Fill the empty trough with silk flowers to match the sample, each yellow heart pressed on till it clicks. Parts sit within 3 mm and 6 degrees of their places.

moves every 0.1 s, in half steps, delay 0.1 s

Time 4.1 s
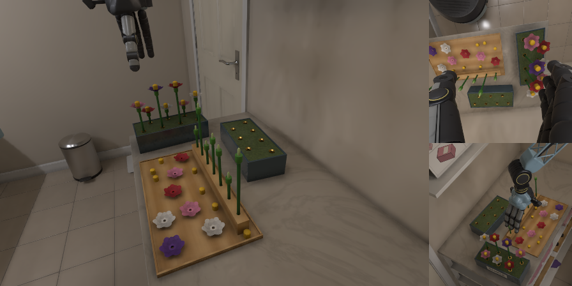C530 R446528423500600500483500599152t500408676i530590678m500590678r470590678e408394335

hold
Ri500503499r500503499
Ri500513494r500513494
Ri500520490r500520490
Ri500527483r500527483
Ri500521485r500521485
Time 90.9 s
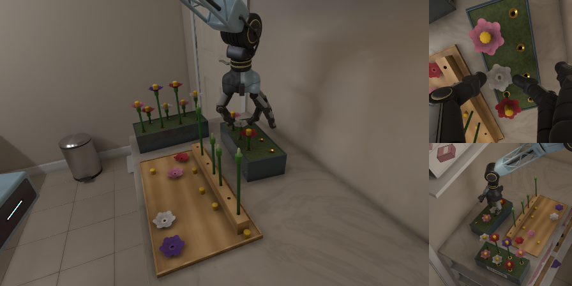C530 R521582424503599514600498493046t500463676i530601673m500532678r470600674e450462338

Rt500494499i500505497m500507499r500506497
Rt500494500i500514491m500508500r500514492
Rt500496500i500516490r500518488
Rt500500501i500515489m500502501r500515489
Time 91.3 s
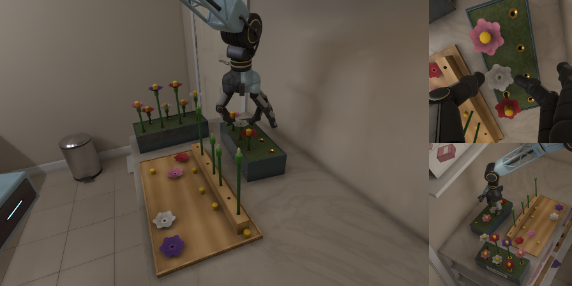C530 R521582424503599514600498493057t500458676i530610668m500538677r470609668e450462338

Rt500501500i500510492r500511492
R500490500t500501500i500507494m500501500r500507495
R500476500
R497462495500502500500r500501499
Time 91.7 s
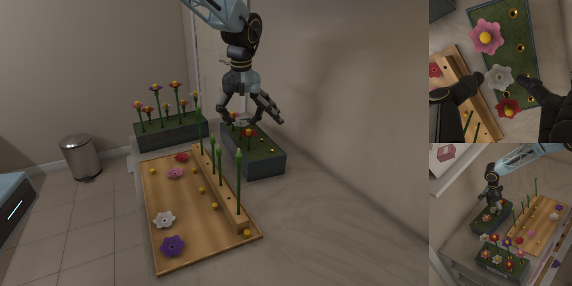C530 R521581424503599514600498493058t500458676i530623658m500540678r470624658e449461337

R494454486500506500500i500501499
R487456471500516500500t500503500m500497500
R478468454500526500500t500507500m500493500
R472476444500532500500t500510500m500490500r500502498
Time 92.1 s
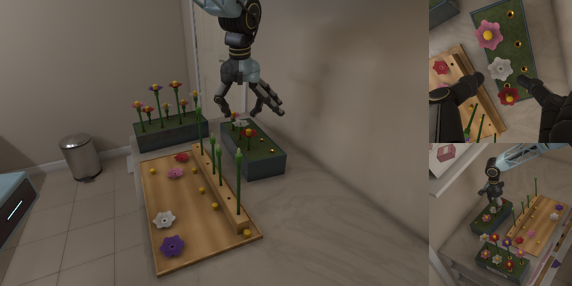C530 R519572420504599514599498485056t500459676i530624657m500539678r470622659e442454333

R469476439500534500500t500512500m500489500e454454464
R468476437500536500500t500504499m500495499
R466478436500536500500t500516496i500496504m500477493r500499500
R459480439500536500500t500502500i500501500m500499500r500503497
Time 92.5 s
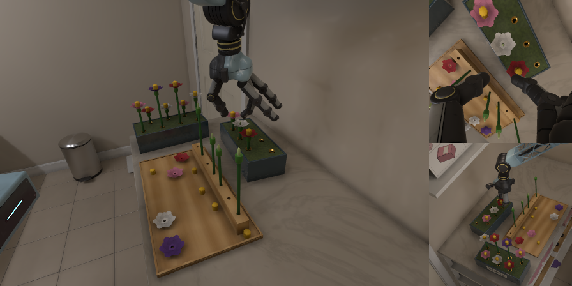C530 R513567406508599513591498459035t500469675i530624657m500528677r470622660e431444326

R453480439499536502500m500502502
R448482442500534500500t500511497i500499501m500486496r500503497
R443488446498534499500t500499501i500501499m500501501r500505496
R441496450498536499500t500506499i500500499m500492498r500503497
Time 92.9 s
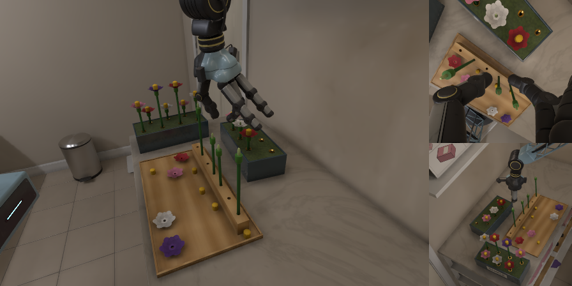C530 R502563393512599511577498436014t500478674i530623659m500516675r470619662e417435320

R443506453500536500500t500495502i500502498m500510503r500505496
R449522454500536500500i500503497r500505496
R454540458499534502500i500503497
R463560462498534501500i500504496m500503501
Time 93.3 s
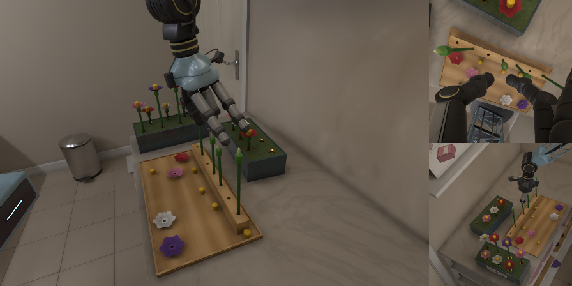C530 R490566383515599508557498418025t500475675i530622660m500523677r470623659e407431317

R474576468498536501500r500501499
R486588475498534501500
R497598482499530502500
R503594488500526500500
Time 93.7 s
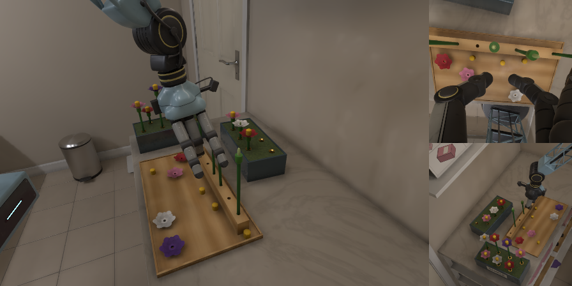C530 R485583377515599503534498406027t500474676i530621660m500525678r470625657e412435324

R509580492498522499500
R509562496498516501500
R510544501499512502500
R506524500
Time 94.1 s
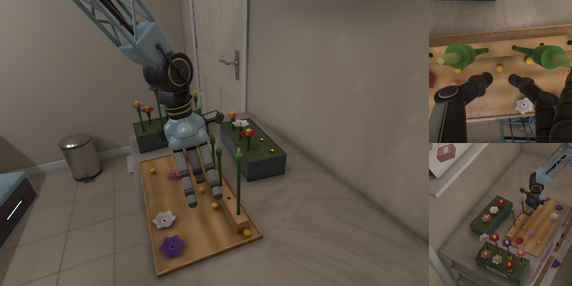C530 R487600375514599500519497402027t500474676i530621660m500525678r470625657e420441333

R502508499
hold
R500500500
hold
R500506500
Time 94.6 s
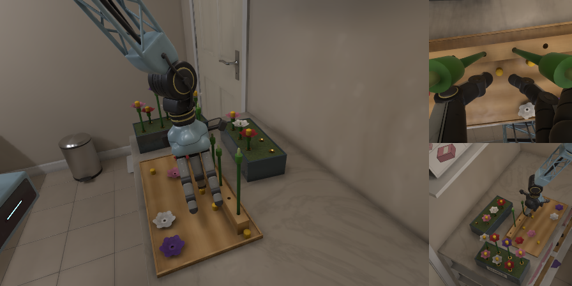C530 R488602375514599500518498402027t500474676i530621660m500525678r470625657e421441334

R502514501
R502526501
R502532501
R500532500
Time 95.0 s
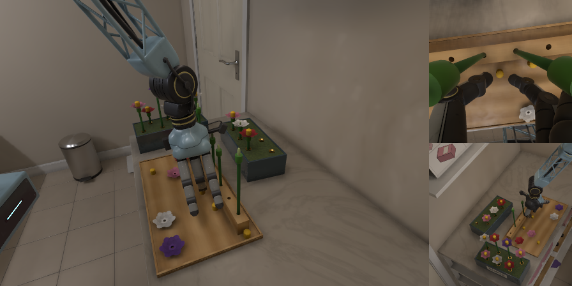C530 R488606376514599500518497402027t500474676i530621660m500525678r470625657e424444337

R500526500
R498518499t500503500i500504497m500497500
R500510500t500507500m500493500
Rt500505500m500490500
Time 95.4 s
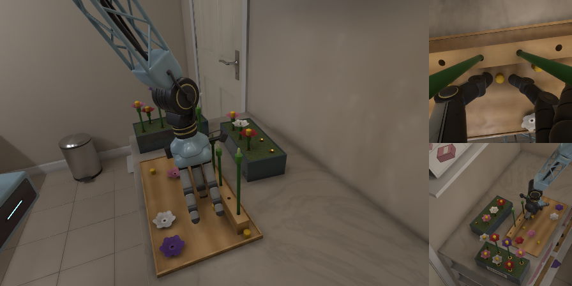C530 R488611376514599500518497402025t500475676i530623659m500523678r470625657e426446339

Rt500505500m500495500
Rt500505500m500495500
Rt500501500m500499500
Rt500503498i500498502m500493497r500498502
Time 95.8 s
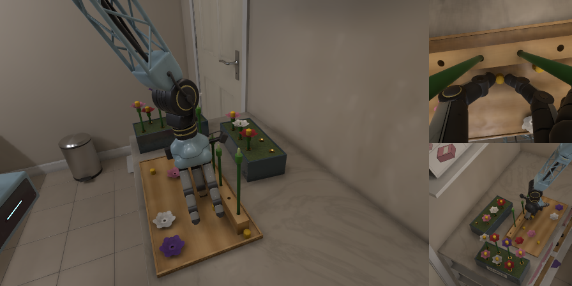C530 R488611376514599500518498402013t500480676i530625657m500517679r470625657e426446339

R498492499t500506497i500493506m500488495r500494505
R498476499t500509497m500485494r500493506e488488482
R491456495501498498500i500492506r500492506e473474470
R478438490501494496500t500509497i500492506r500492506
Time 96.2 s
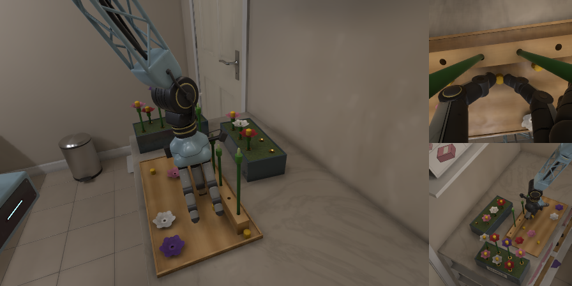C530 R488608376514599500518498402011t500480675i530618662m500514677r470619662e423443335

R468424489501486496500i500492506r500492506
R467412493501476496500i500492505r500492505
R482406499501468496500i500492505r500492505
R502406509501466498500t500509497i500492505r500492505
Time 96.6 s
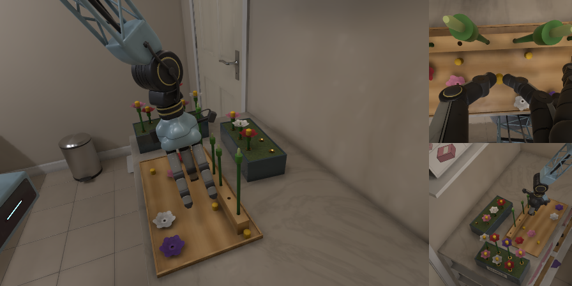C530 R482590374518598504531498405009t500481675i530608669m500514677r470609669e409433323

R520412518498464501500i500492505r500492505
R532420526498462501500
R535430529499464502500
R535440531499464502500
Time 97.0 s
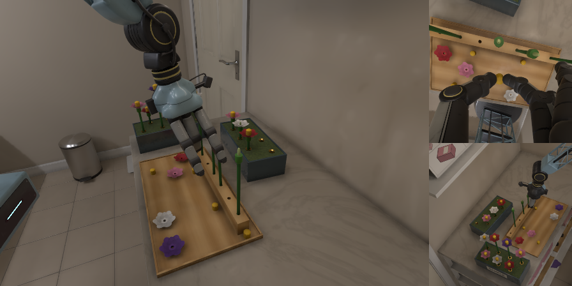C530 R486572378517598507556497417009t500481675i530600675m500514677r470600674e405431316

R534454533499464502500
R533468536499464502500
R537480540500464500500
R538494542502464501500
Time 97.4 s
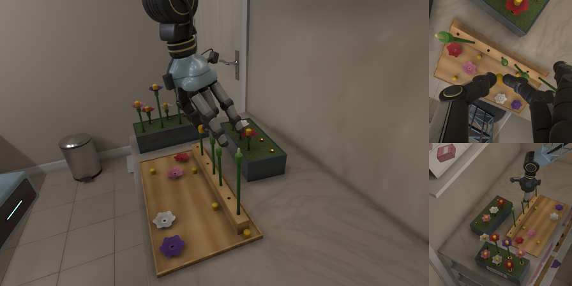C530 R493563386513599510576497435009t500481675i530599675m500514677r470600675e411432316

R539504544502464501500
R541510547500464500500
R540514551500464500500
R540516551500464500500
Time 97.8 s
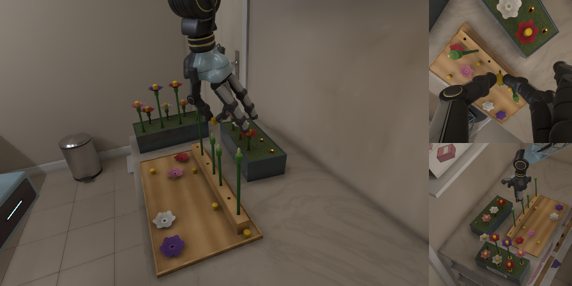C530 R502564396509599513591497459009t500481675i530599675m500514677r470600675e423438321

R541516547500464500500
R539516546500464500500
R536516548500464500500e558538514
R534516547500464500500e556540514
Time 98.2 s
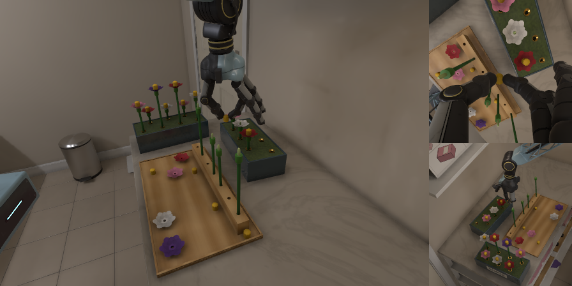C530 R510567406504599514599498485009t500481675i530599675m500514677r470600675e436446325

R533518545500466500500e553542517
R533520545501466498500
R530520542501468498500
R525518536500470500500
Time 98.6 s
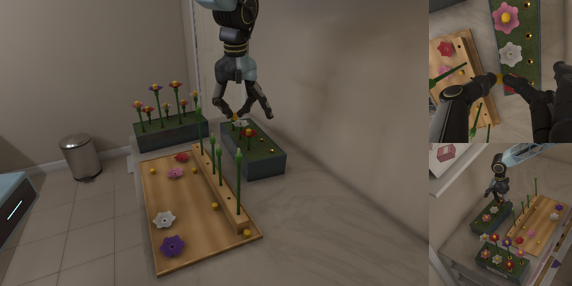C530 R518571416501599514599498512009t500481675i530599675m500514677r470600675e447456330

R519514528500478500500
R515510521501484498500
R507504512501490498500
hold
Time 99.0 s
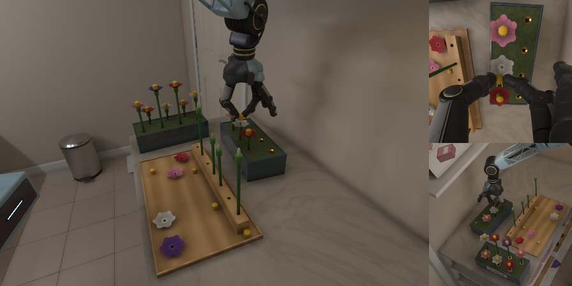C530 R522574422499599514596498527009t500481675i530599675m500514677r470600675e452461333

hold
R501500498
hold
R501504504
R498510514
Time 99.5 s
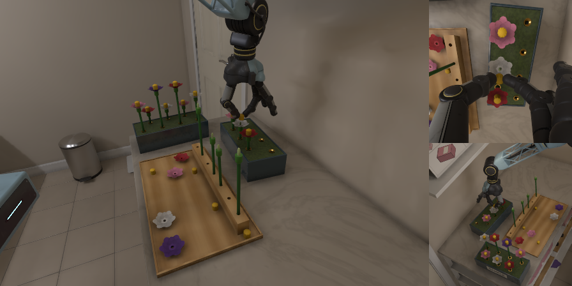C530 R522574422499599514596497528009t500481675i530599675m500514677r470600675e452461333

R496514515
R498512508
R500508500
R500508500
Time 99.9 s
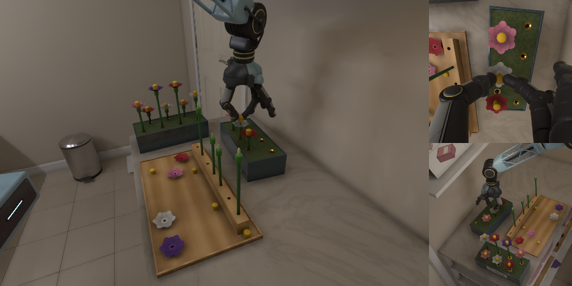C530 R521577424499599514596498528009t500481675i530599675m500514677r470600675e453463334

R500510500t500505498m500494498
R500512500t500499500m500499500
R500510500t500501500m500499500
Rt500501500
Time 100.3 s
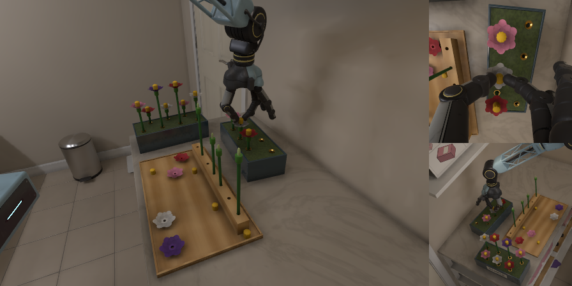C530 R521579424499599514596497528011t500480676i530599675m500515678r470600675e453464335

hold
hold
hold
Rm500498499
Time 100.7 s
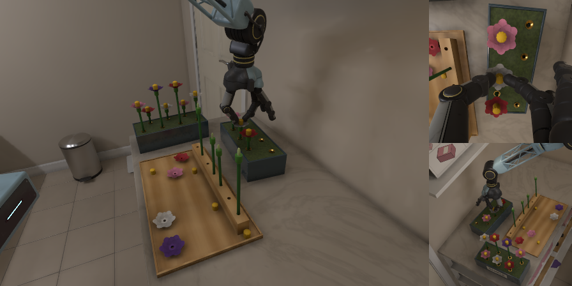C530 R521580425499599514596497528012t500480676i530599675m500515678r470600675e453464335

Rt500502499
Rt500500499m500500499
Rt500496499m500504499
Rt500495499
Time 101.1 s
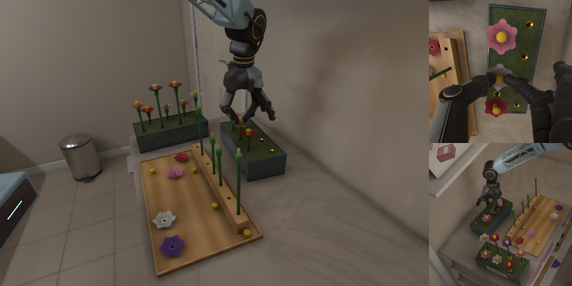C530 R521580425499599514596497528013t500480676i530599675m500516678r470600675e453464335

hold
Rt500498500i500511493m500504500r500511493
Rt500500501i500514491m500503501r500515491
R499494498i500515490r500515490
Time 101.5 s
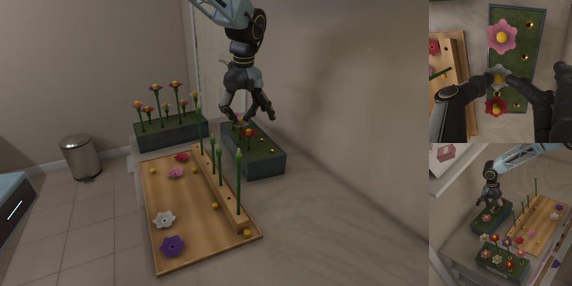C530 R521580425499599514596497528021t500476675i530605672m500520677r470605671e453464335

R499478498i500515489r500512491
R499468496t500501500i500513490m500498500r500510491
R501474488t500505500m500495500
R502486484
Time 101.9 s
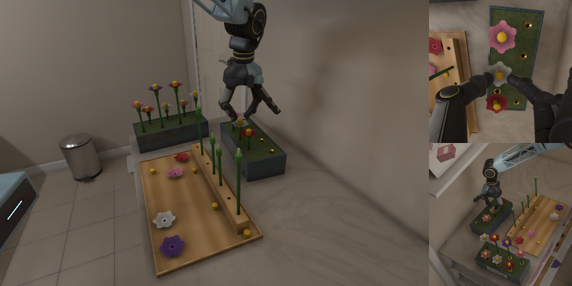C530 R521575424499599514596497528021t500476676i530623659m500520678r470618663e452461333

Rt500505500m500496500
R501500496t500505500m500495500
Rt500505500
Rt500505500m500495500
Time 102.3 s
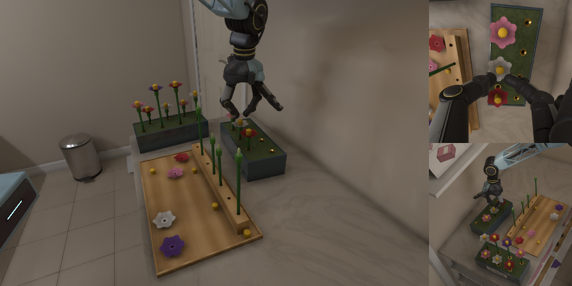C530 R521574422499599514596497528009t500482676i530625657m500515678r470619662e451461333

Rt500505500m500495500
Rt500505500m500495500
R499500504t500505500m500495500
R497504510t500504499m500494498r500505495
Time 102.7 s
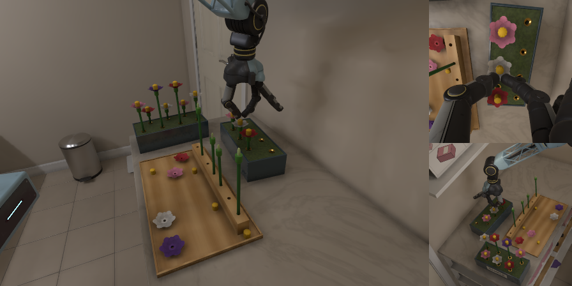C530 R522574422499599514596497528000t500488676i530625657m500509678r470619662e452461333

R499508512t500516492i500497503m500474486r500502498
R499510510t500514493i500491508m500477488r500494505
R498510506t500508497m500487495r500488509
R499510502t500501500i500492507m500497499r500489507
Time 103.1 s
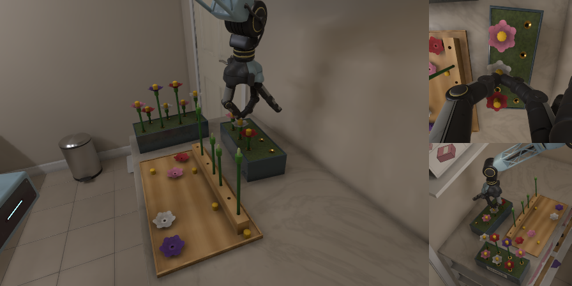C530 R521576424498599514596498528000t500490675i530619662m500507677r470615666e452462334

R500514500t500501499i500492506m500497499r500497502
R500522500t500501499i500497502m500497498r500504497
R500530500t500503498i500502498m500493497r500504497
R501540498i500506495r500504497
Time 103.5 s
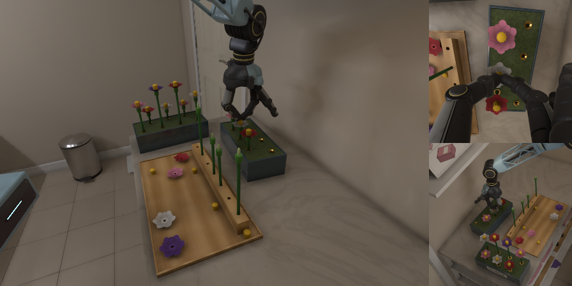C530 R521578424499599514596497528000t500489675i530610669m500509677r470610669e453463335

R499546498i500508494
R499550498t500503500i500509493r500503498
R498552499r500503498
hold
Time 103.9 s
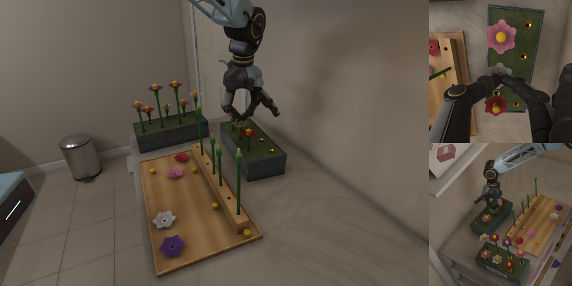C530 R521579424500599515596496528000t500490673i530615666m500509676r470614666e453463335

hold
R499536498t500504501m500491499r500502498
R499520498
R499512498
R499506498
